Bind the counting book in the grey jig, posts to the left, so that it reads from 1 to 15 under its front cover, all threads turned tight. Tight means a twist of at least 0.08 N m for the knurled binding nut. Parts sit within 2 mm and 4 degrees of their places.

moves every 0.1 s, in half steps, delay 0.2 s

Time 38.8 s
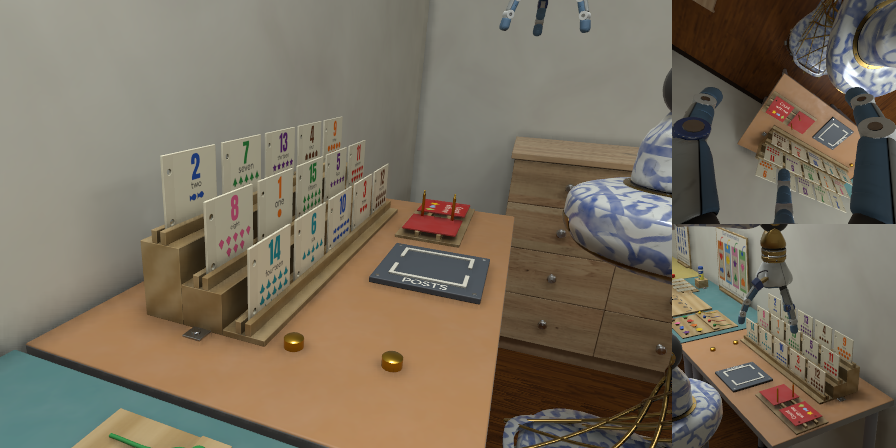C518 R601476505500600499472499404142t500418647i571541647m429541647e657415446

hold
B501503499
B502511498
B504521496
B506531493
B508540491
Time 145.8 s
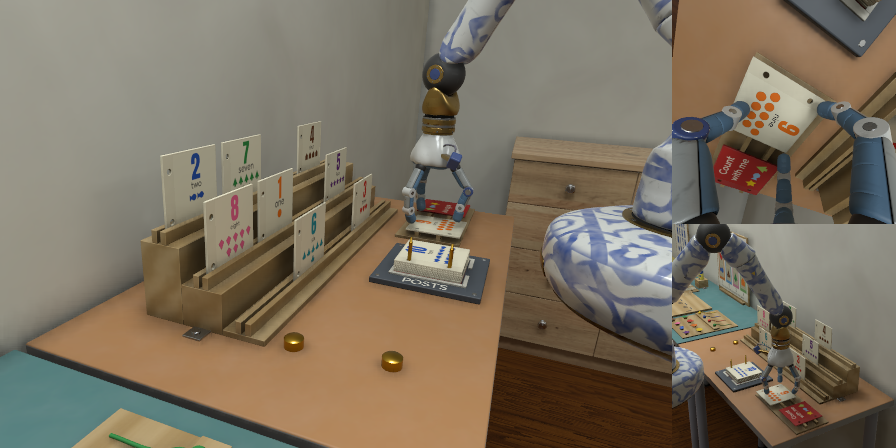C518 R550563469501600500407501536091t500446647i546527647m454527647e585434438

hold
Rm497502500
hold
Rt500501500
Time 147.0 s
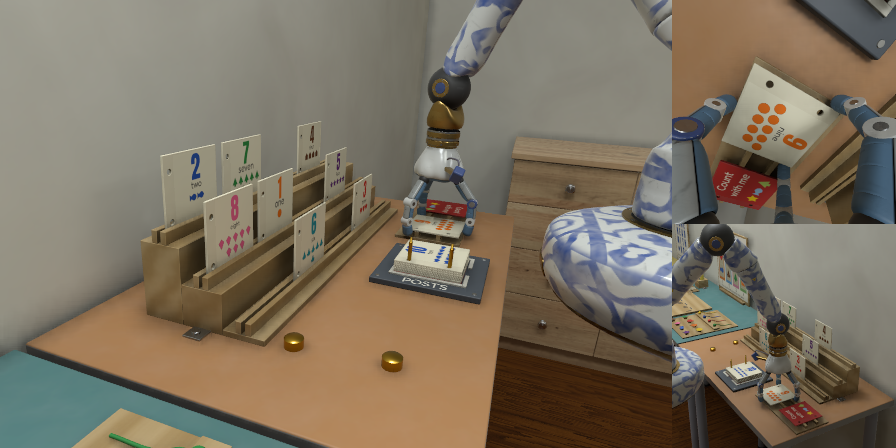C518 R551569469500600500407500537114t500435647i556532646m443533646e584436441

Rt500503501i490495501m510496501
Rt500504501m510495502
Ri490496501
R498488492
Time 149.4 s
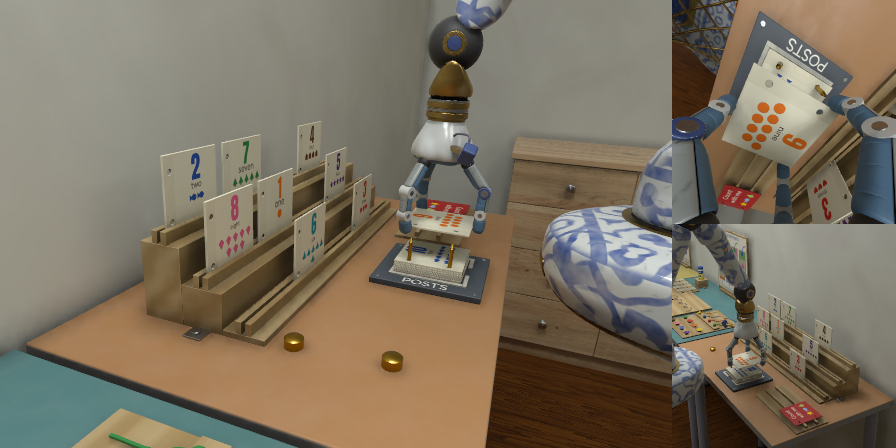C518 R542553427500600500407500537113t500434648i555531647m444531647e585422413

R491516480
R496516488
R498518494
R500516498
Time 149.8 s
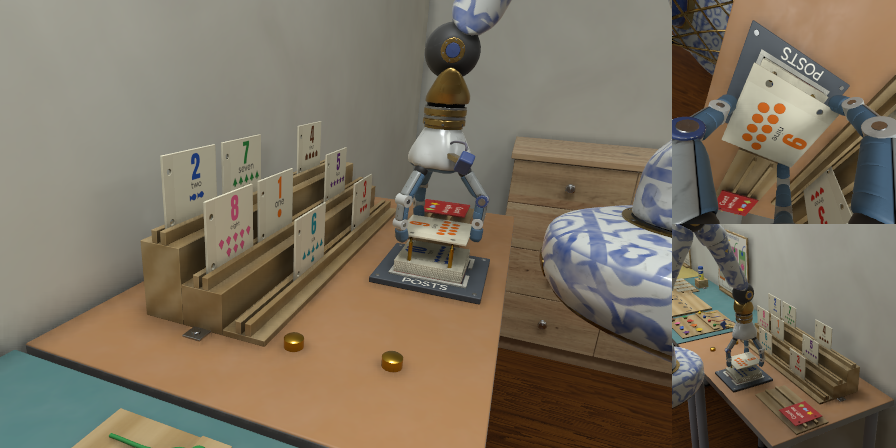C518 R541556423501600500407501536113t500434648i555531647m444531647e582424413

R500512500
hold
hold
hold
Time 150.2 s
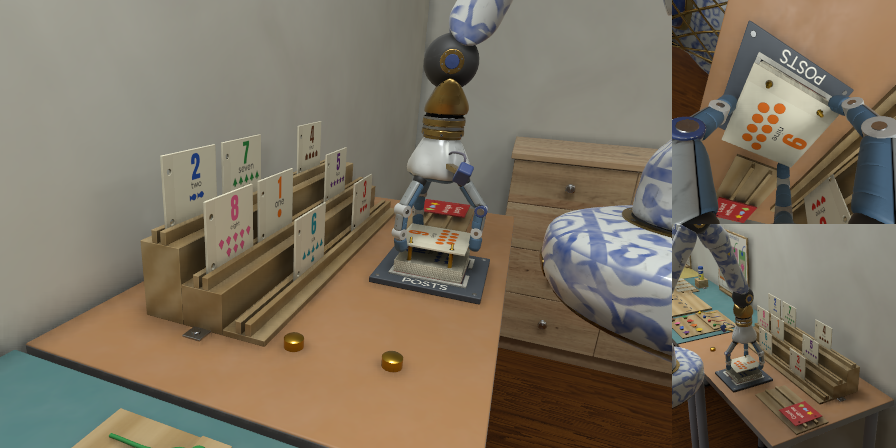C518 R541559423501600500407501537113t500434648i555531647m444531647e580425414

R500522500
R500540500t500502500i492498501m508498501
R500532500t500501500i497499500m503499500
R500512500t500499500i501500500m499500500
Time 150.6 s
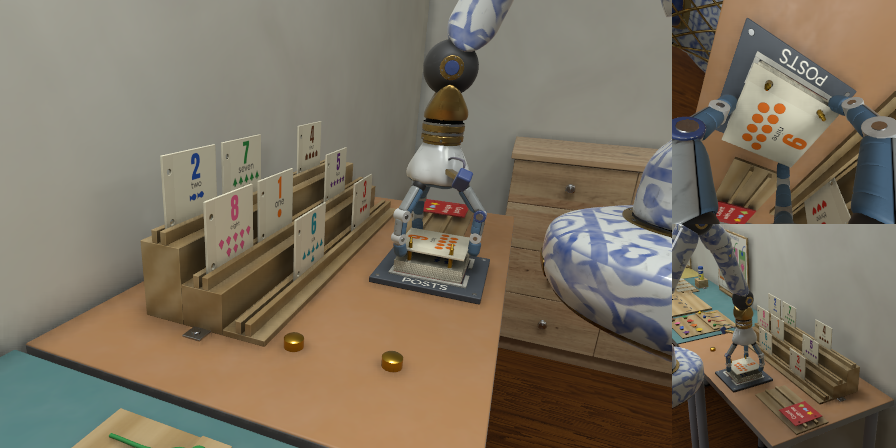C518 R541562423501600500407501536113t500434648i555531647m444531647e578426414

Rt500499500i501501500m499501500
Rt500498500i501501500m498501500
Rt500497500i502502500m498501500
Rt500496500i503502500m497502500
Rt500498500i503502500
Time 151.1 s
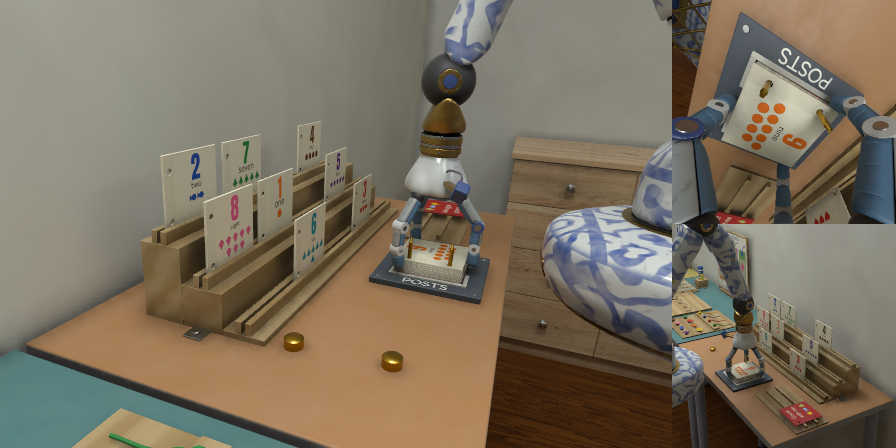C518 R540565423501600500407501536116t500433647i557531647m442532647e574428415

R500492500i502502500m499502500
R498460498t500500499
R488428492t500505499i496499500m503499500
R461420480t500511499i491496500m508496500
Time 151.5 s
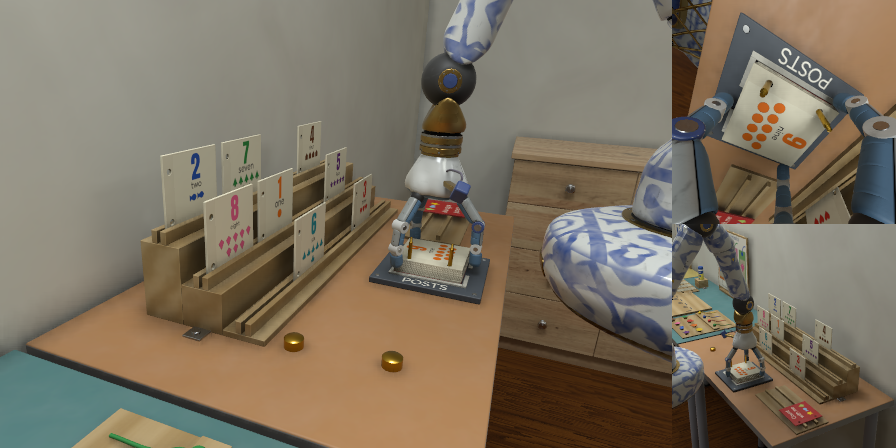C518 R540564423501600500407501536123t500430647i560534647m439534647e575428415

R431424465t500512500i490494500m511494500
R410430454i490494500m511494500
R402434448t500505500i490494500m511494500
R396444444t500504500i490494500m511494500
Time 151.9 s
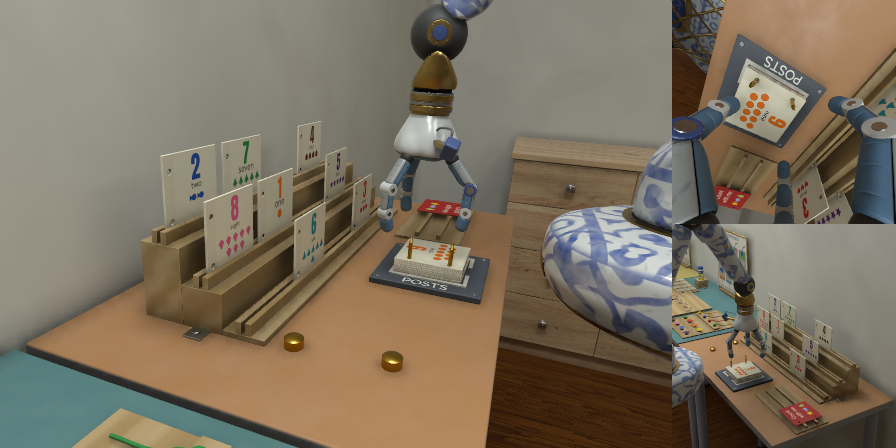C518 R530547418500600500407500536102t500441647i551530647m448530647e582423408

R394454440t500505500i490494500m510494500
R391466438t500507500i490494500m510494500
R389474438t500508500i490494500m510494500e432542493
R387478438t500510500i490494500m510494500
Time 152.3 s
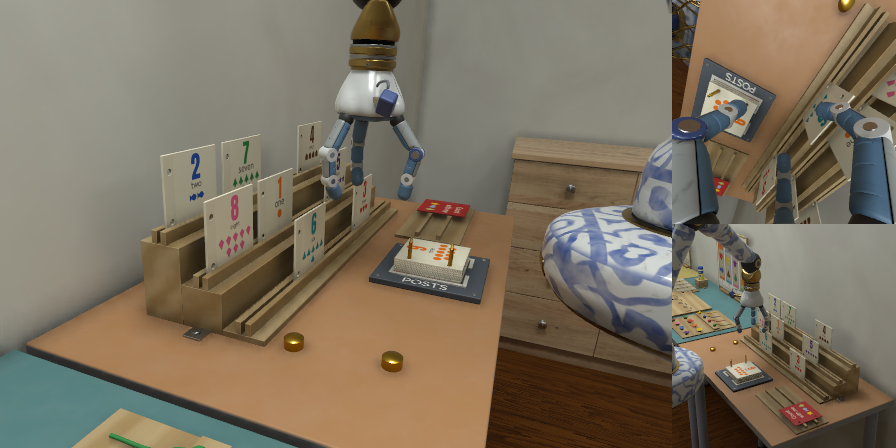C518 R510536407501600500407501536082t500446647i541524647m460523647e575425406

R390482440498500504500t500512500i489494500m511494500
R398486444t500512500i489494500m511494500
R412492454t500512500i489494500m510494500
R437506475t500512500i495497500m505497500
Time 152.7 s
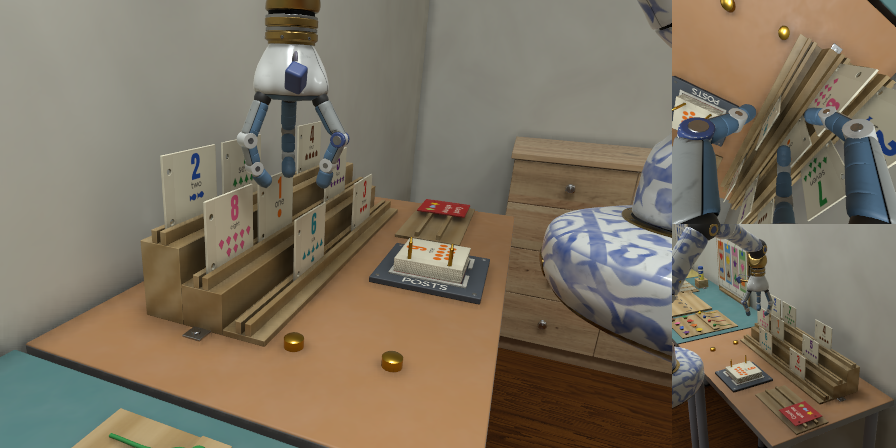C518 R485531394501600500407501536056t500458647i529516647m471516647e559436403

R464516493t500512500i496498500m504498500
R484512503t500502499i496498498m504498498
Rt500504498i491495497m509495497
Rt500502500i500499500m500499500
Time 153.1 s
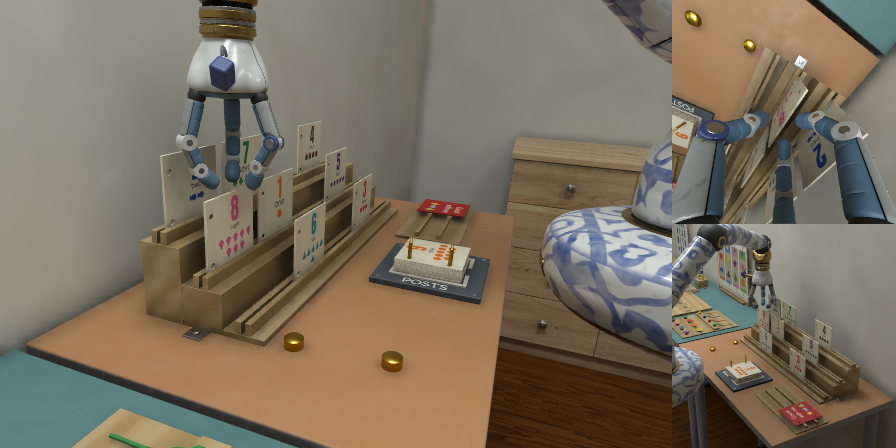C518 R471532388501600500407500536032t500474647i520512647m480511647e549447399

R500498500500500500500t500504499i498499499m502499499
Rt500506499i496497498m505497498
R500500500t500502501i502502501m498502501
R502506502t500500501i499500500m501500500
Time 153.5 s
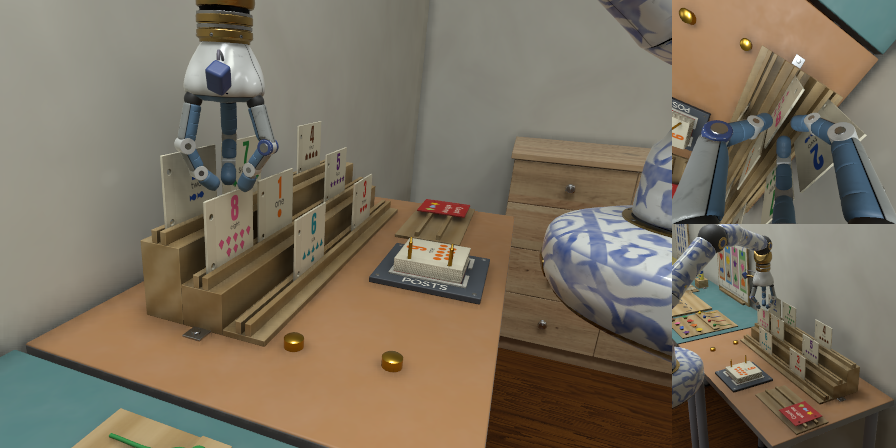C518 R470532388500600500407500536022t500478645i515509645m485509645e548448399

R500524502t500501501i501501502m498501502
R500536500t500501500i500500501m500500501
R500526500t500505498i496497498m504497498
R502510500t500504500i497498500m503498500
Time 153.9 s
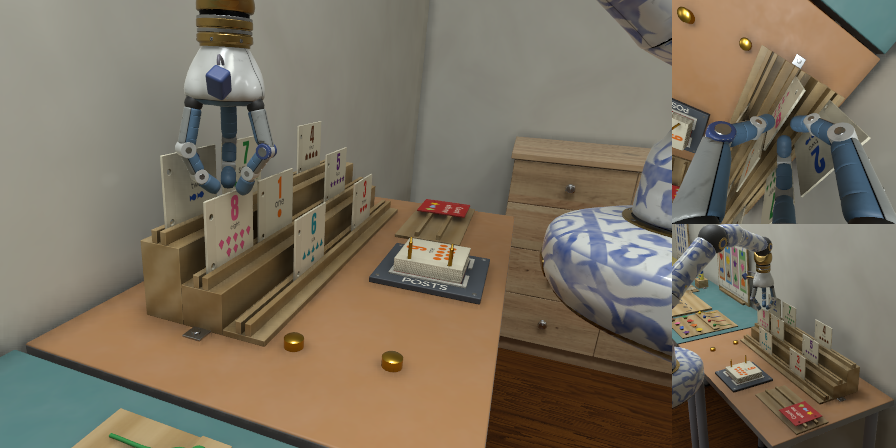C518 R470535388500600500407500536020t500480646i515509645m486509645e548448399

R502504500m502499501
Rt500502502i499499502m501499502
Rt500504501i497499501m503498501
Rt500505500i496498500m504498500
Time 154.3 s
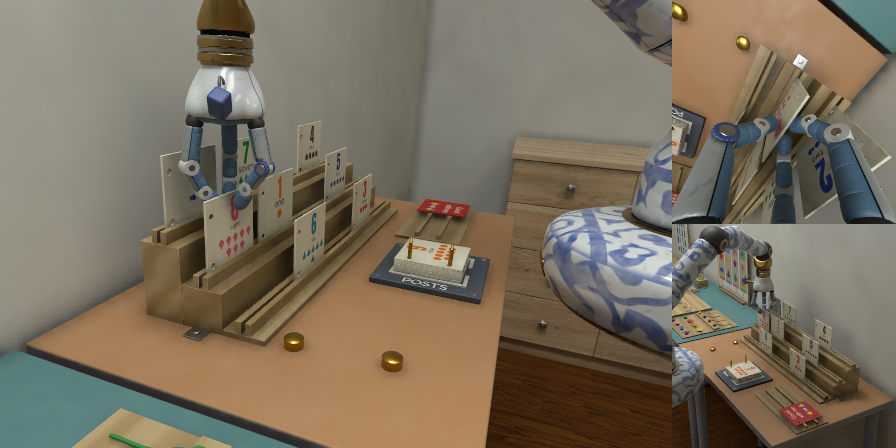C518 R471539388500600500407500536013t500484646i512507646m488507646e547449399

Rt500506500i495497500m505497500
Rt500506500i496497500m505497500
R500492500t500500499i495497500m501500500
R502468500t500503498i497498498m503498498
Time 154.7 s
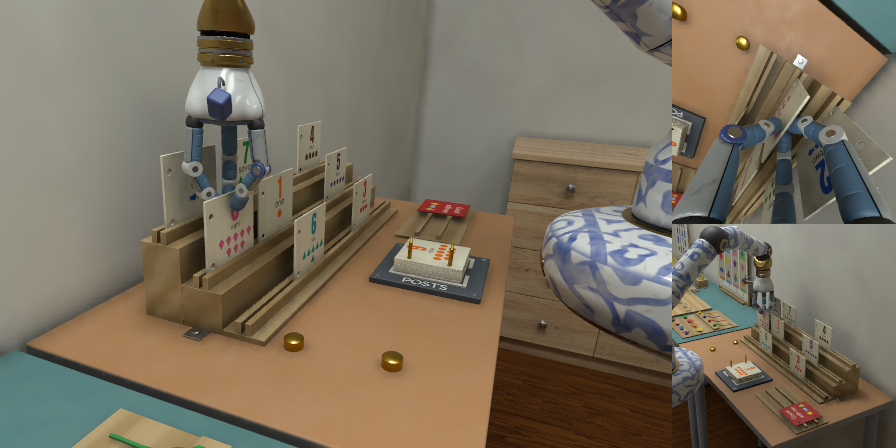C518 R471539388500600500407500536006t500488647i509506647m491505647e547449399

R508440502t500508496i493495495m507495495
R524418507500500496500t500512495i490493493m511492493
R545418518498500494500t500512494i489492492m512491492
R568452549498500494500
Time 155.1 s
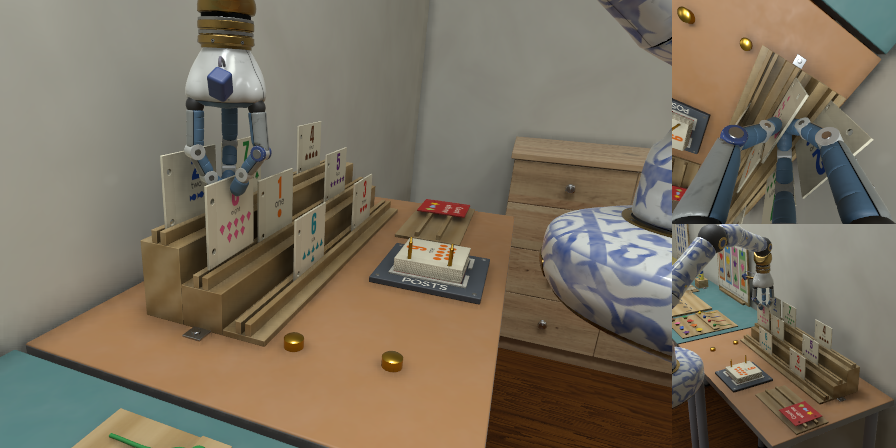C518 R472529389500600500407500536001t500490647i506505647m493505647e551444399

R587486579498500492500
R594504590498500492500
R594508592498500492500
R594510592498500492500
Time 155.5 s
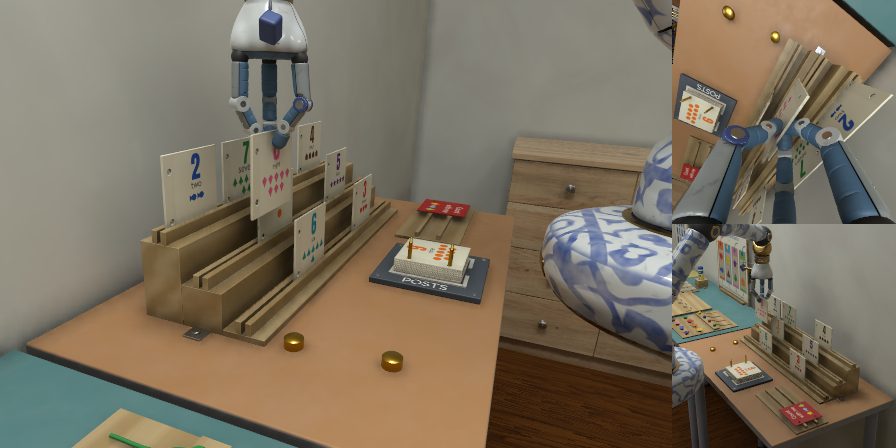C518 R485521398504600498407504536000t500490647i506504646m494505646e561435404

R594514592498500490500
R592518592498500488500
R590522594498500488500
R588526595498500488500
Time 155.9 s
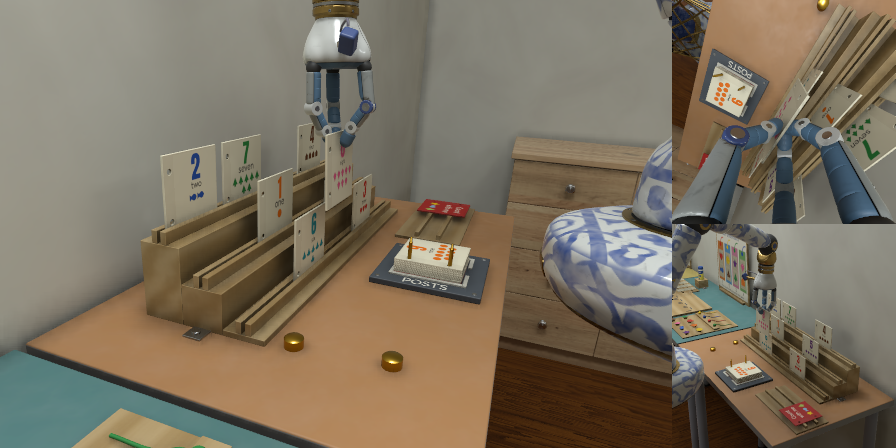C518 R505523417508600496407509536000t500490647i506504646m494505646e574427410

R586530595498500488500
R582534595498500488500e514506541
R580538597497500486500m510490493
R576542597495500484500
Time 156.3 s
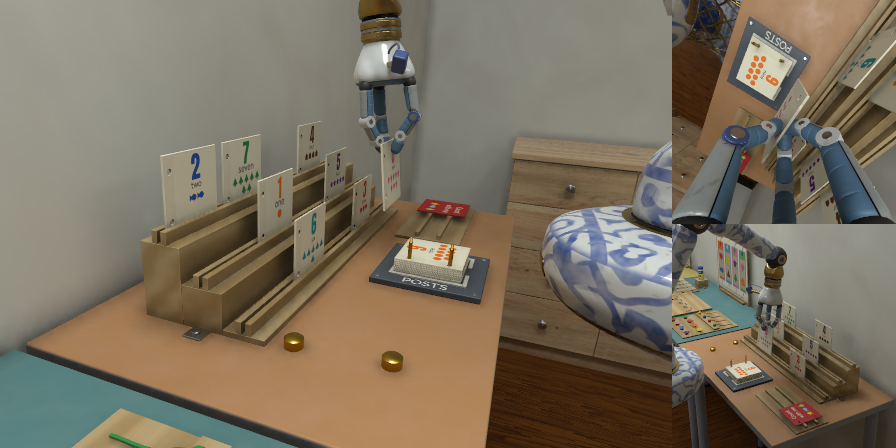C518 R525528437516598493408517535000t500490647i506504646m494505646e581425416

R570546595495500484500
R566546591495500486500m512492492
R557542580498500488500
R536536549500500492500
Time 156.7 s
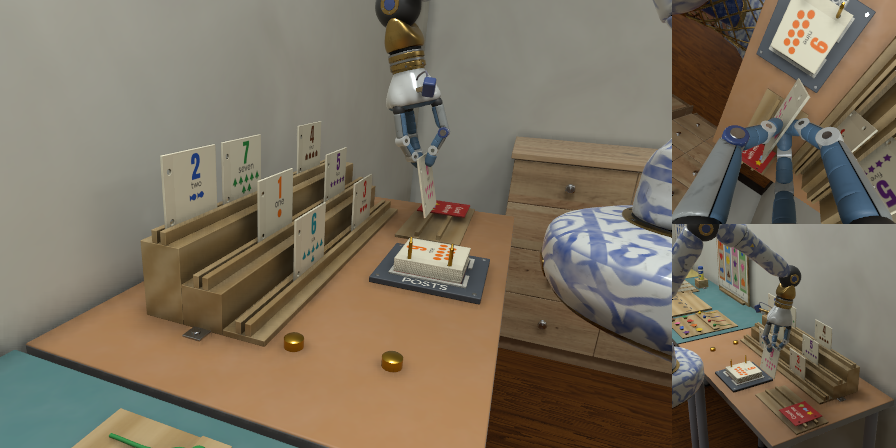C518 R542537457526596489410528534000t500490647i506504646m494504646e581429427

R517528521
R504514506
hold
hold
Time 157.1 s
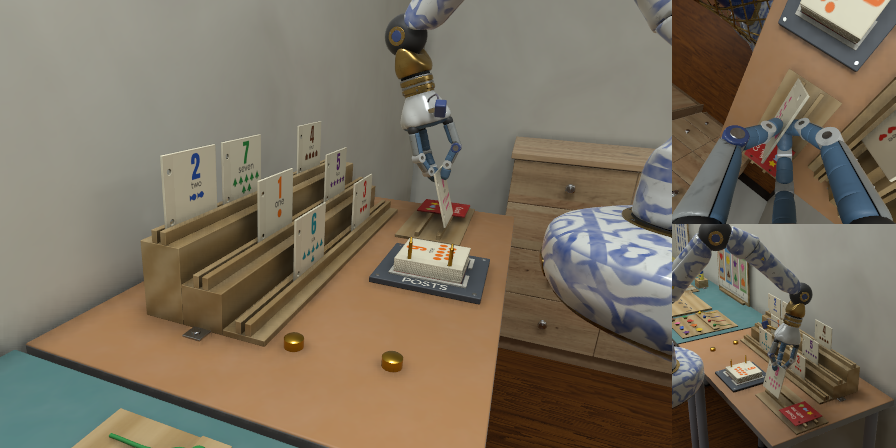C518 R551546469532594488412534534000t500490647i506504646m494505646e579435435

hold
R500500500
R498510500
R498520500500500498500
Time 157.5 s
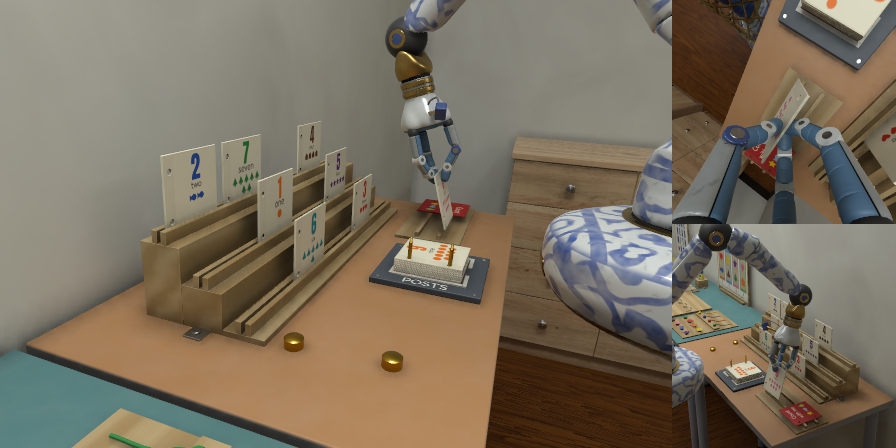C518 R551546469532594488412534534000t500490647i506504646m494505646e579435435

R498524502500502498500
R498524502t500508496i491494495m509494495
R500514502t500503498i497498498m503498498
Rt500499500i501500500m499500500
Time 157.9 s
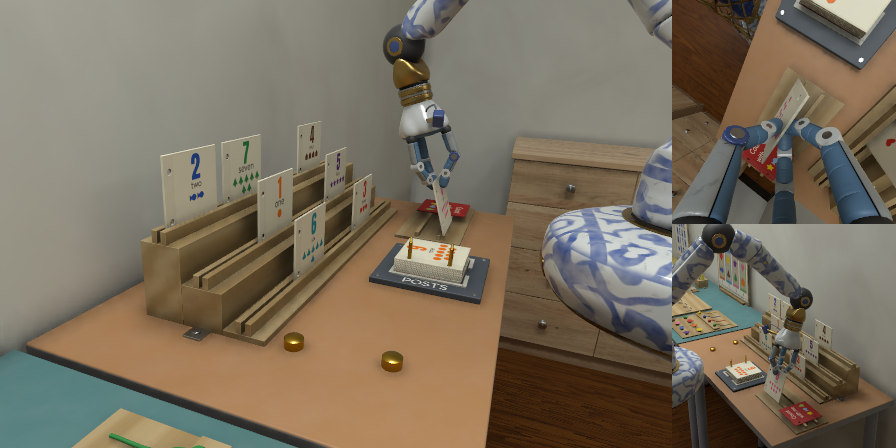C518 R551549469533594488413535534000t500490647i506504646m494505646e577437436

Rt500499500i501501500m499500500
R500500500t500499500i502501500m498501500
Rt500498500m498501500
Rt500495500i505503500m494503500
Rt500491499i509504500m491504500
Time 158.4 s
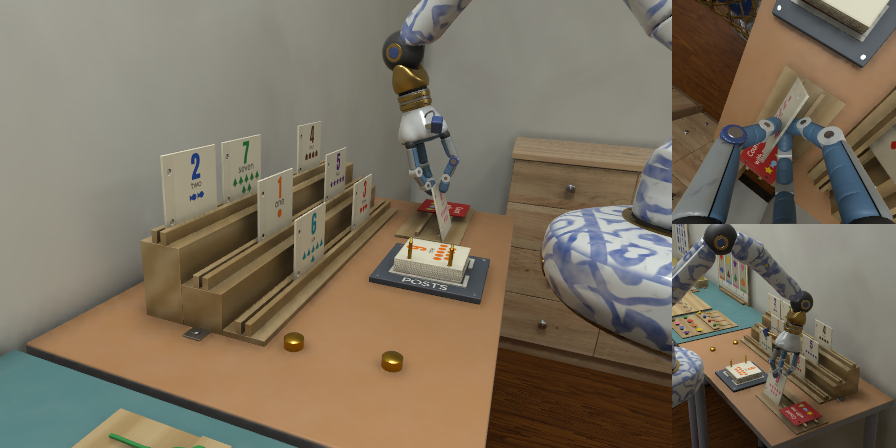C518 R551551469532594488413535535005t500488647i508506647m492506647e577438437

Rt500494499
hold
hold
hold
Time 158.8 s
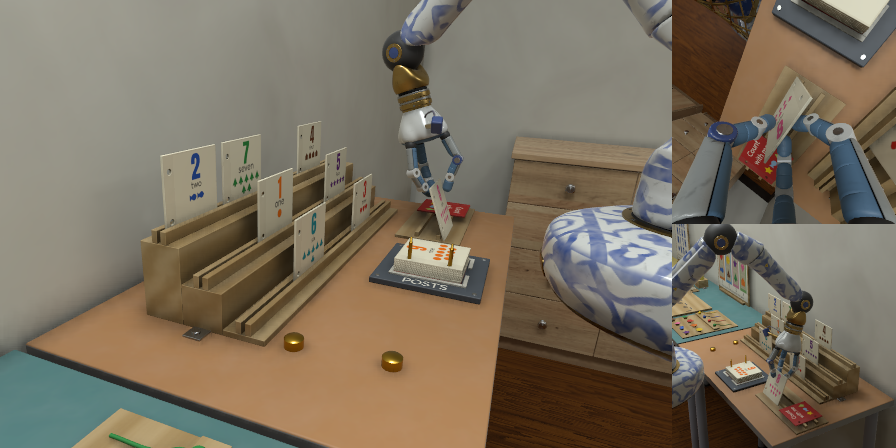C518 R551551469532594488413535535022t500480646i516510646m484510647e577438437

R498502500t500497500i503502500m497501500
R486514505t500494500i506503500m494503500
R474528509500498502500t500497500i503501500m497501500
R472538509t500494500i506503500m494503500
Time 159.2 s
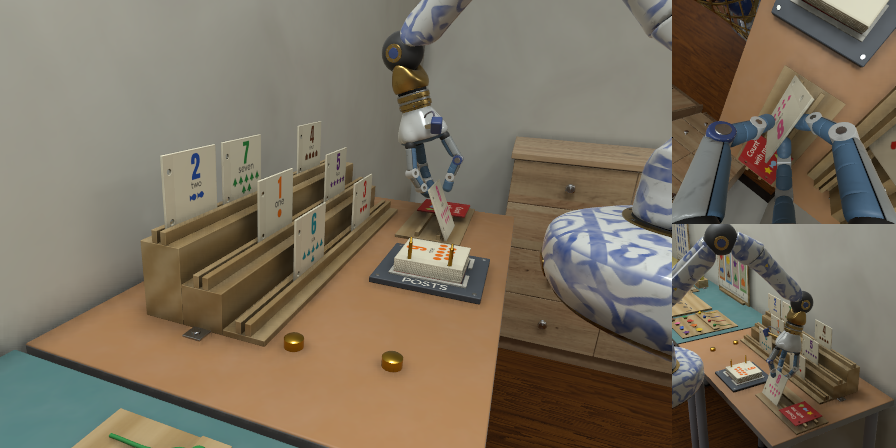C518 R549552470532594488413535535029t500477646i519511646m481511647e575439438

R476542507t500497500i503502500m497502500
R480544507t500492500i507504500m493504500
R484542507t500498500i502501500m498502500
R484522507t500494500i506503500m494504500
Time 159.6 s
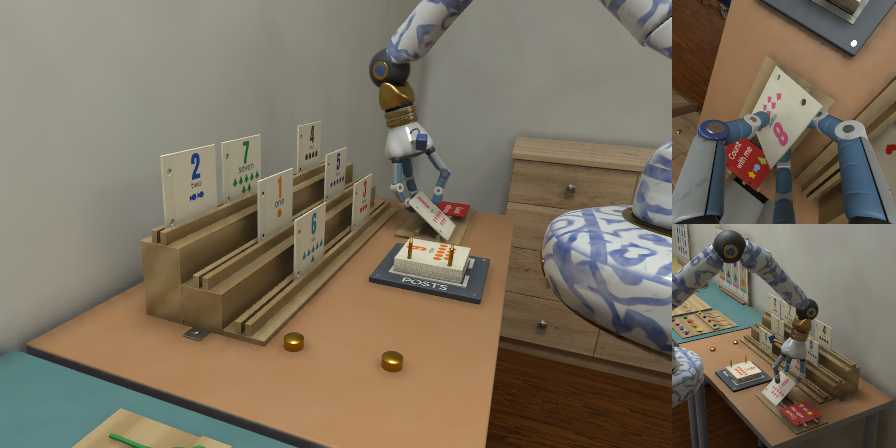C518 R544561472532594488412534534041t500471646i525514647m475514647e570446442

R484498505500500504500t500497500i503502500m497502500
R504490498507500518500t500492500i507504500m493504500
R530492491513500533500t500489500i510506500m490505500
R543496484516500543500t500485500i513508500m487507500
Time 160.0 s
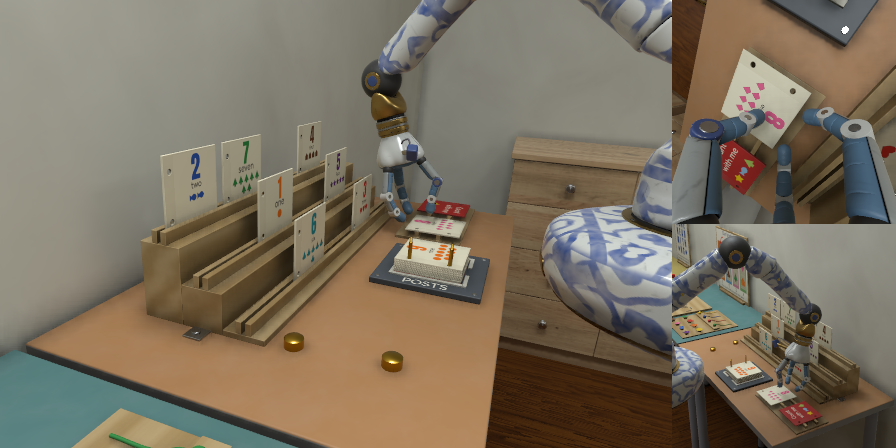C518 R541564473530595489411532534051t500466646i529517647m471517647e569449443

R541500484514500541500t500483500i515509500m485509500
R528500489509500526500t500483500i516509500m484509500
Rt500483500i516509500m484509500
R502500500t500483500i516509500m484509500
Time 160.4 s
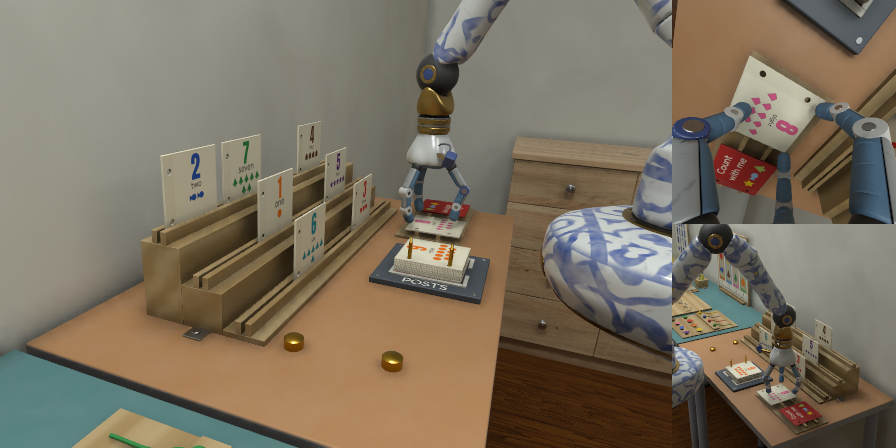C518 R549563470502600499407502536087t500448647i544526647m456526647e582435439

Rt500487500
R500500500t500493500
hold
hold
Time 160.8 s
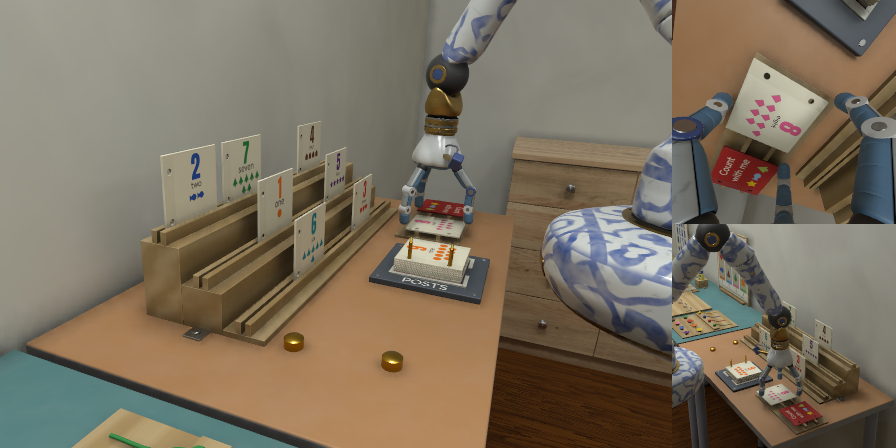C518 R550563470500600500407500536126t500428647i561536647m439535647e585434438

hold
R504520498
R508538496t500504500i499499500m501500500
R506530498t500510500i494496500m506497500
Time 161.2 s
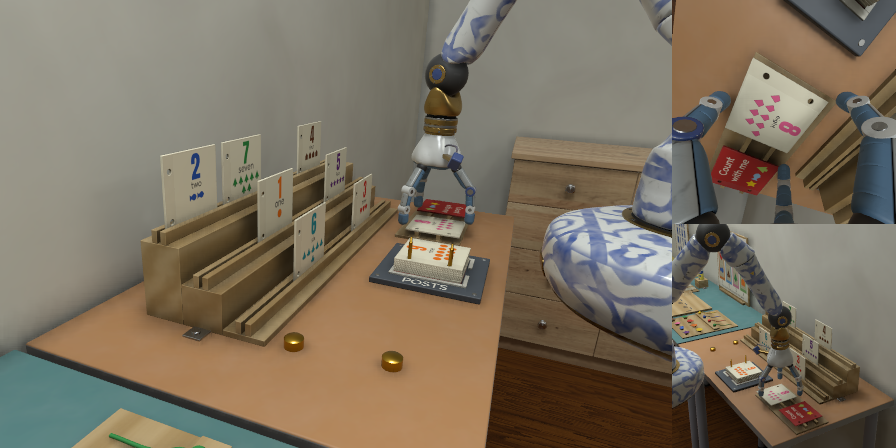C518 R550564470500600500407500536128t500427647i562536647m438536647e585434438

R502510500t500512500i491495500m509495500
Rt500509500i491495500m509495500
Rt500504500i496498500m499500500
R500500500t500496501m503498501
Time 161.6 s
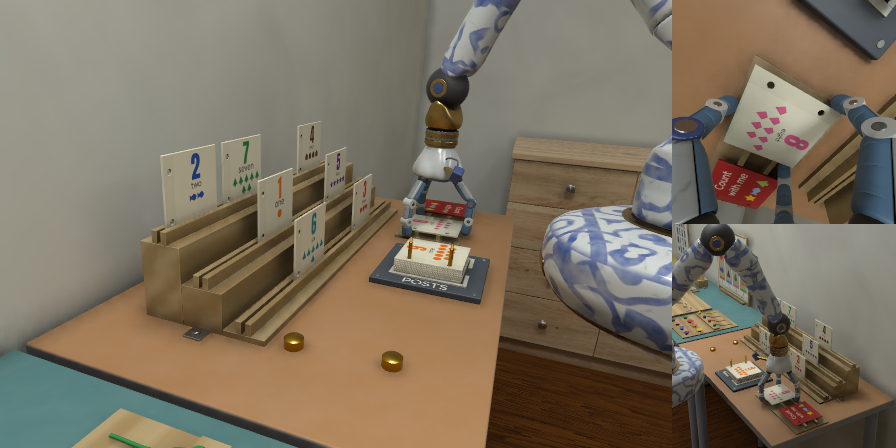C518 R551569469500600500407500536113t500437647i557532647m443533647e583437440

Rt500500501i492496501m509495501
R500500500
Rt500506500i489495500m511495500
R498494496
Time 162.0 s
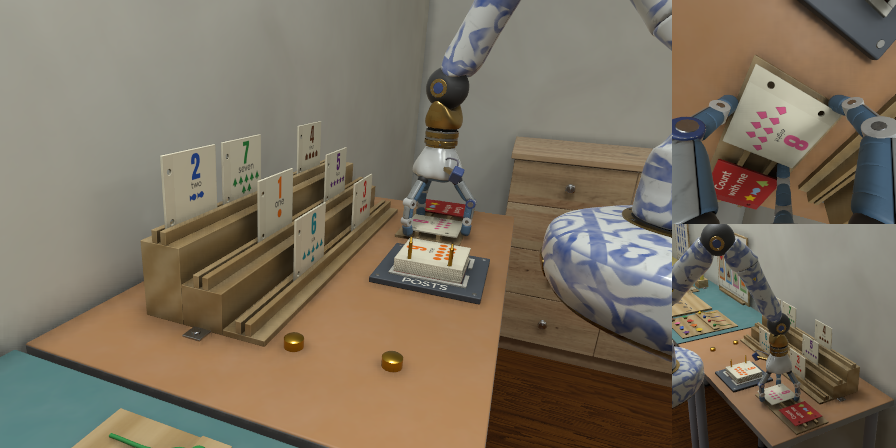C518 R551569469500600500407500536112t500436648i556531647m444531647e583437440

R493462476
R486430449i490496501
R483432415m511496501
R480452391
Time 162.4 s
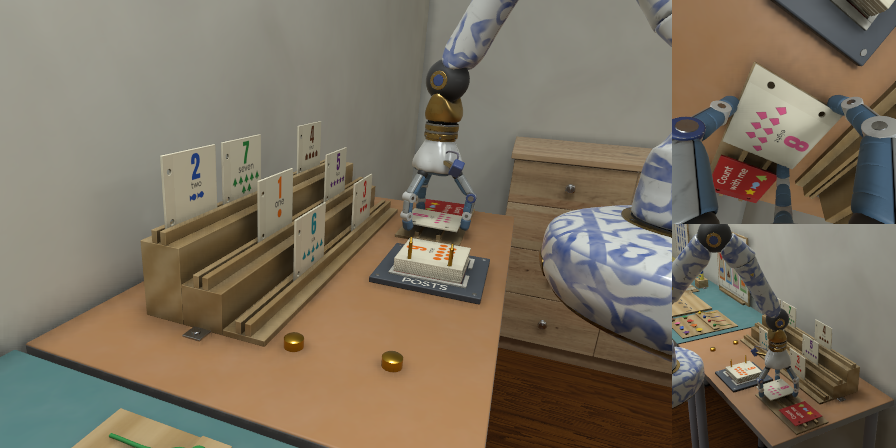C518 R549564466500600500407500536110t500437647i555530646m444531647e583434438

R477472377
R479484375498500498500
R484492391
R489494416
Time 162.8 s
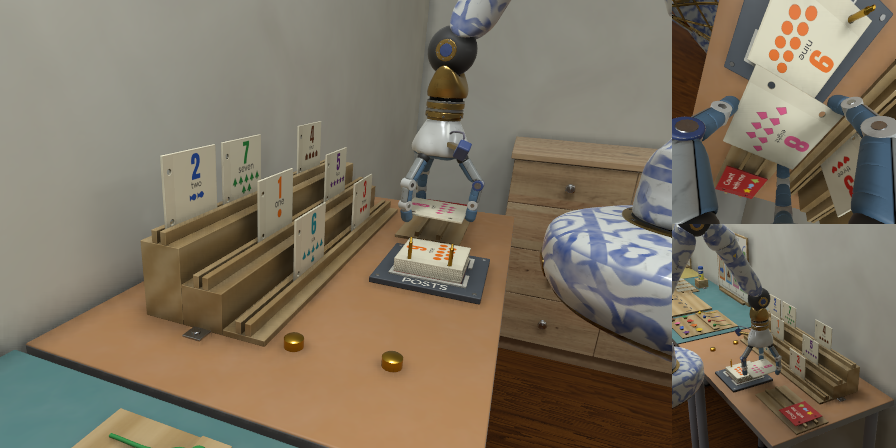C518 R545554442500600501407500536110t500437647i555530647m444531647e586425421

R492496450
R495498478i489497501
hold
hold
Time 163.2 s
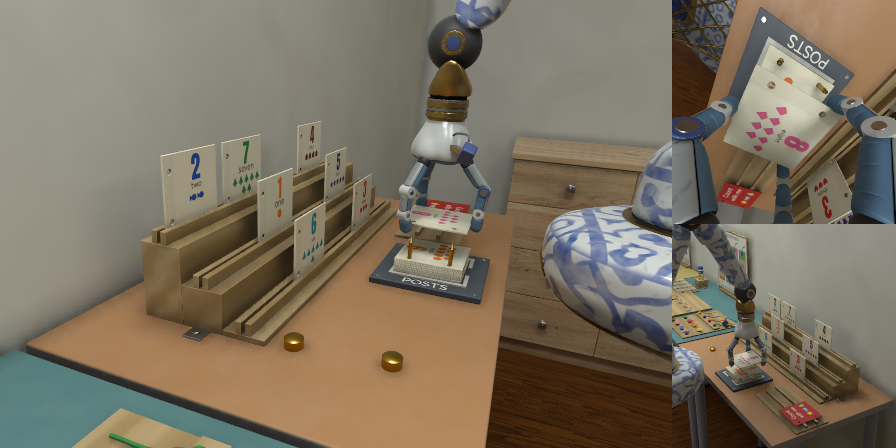C518 R542553427501600500407501536110t500437647i555530647m444531647e585422412

hold
R500500500
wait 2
R498506490
R495514480
R495518480
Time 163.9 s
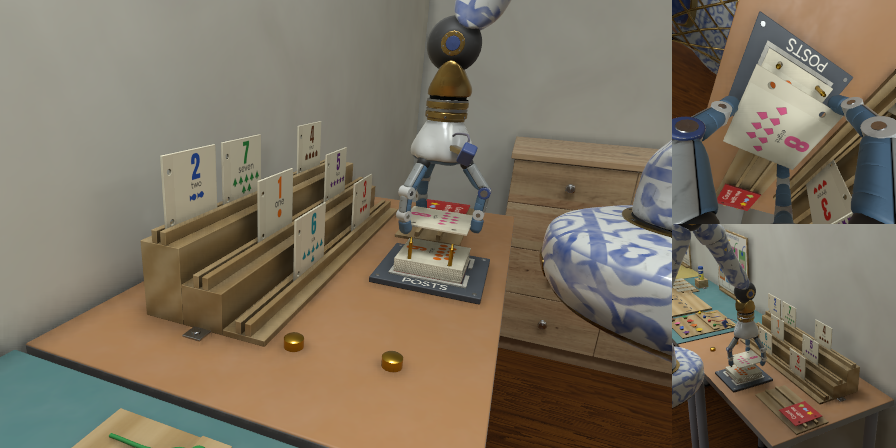C518 R542553427501600500407501536110t500437647i555530647m444531647e585422412

R497520486i489497501m511497501
R500520492
R500518498
R500512500t500503500
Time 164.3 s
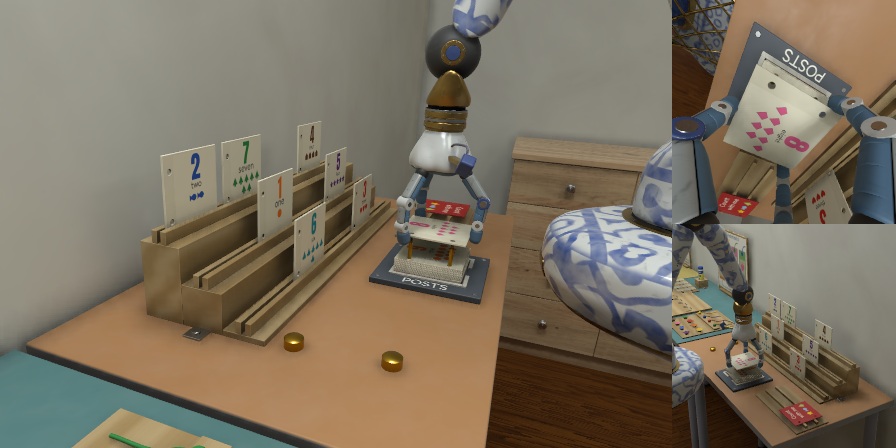C518 R541557423501600500407501536110t500437647i555531647m444531647e581424412

Rm511497501
Rt500503500i493499500m511496501
Rt500506500i493498500m511494500
hold
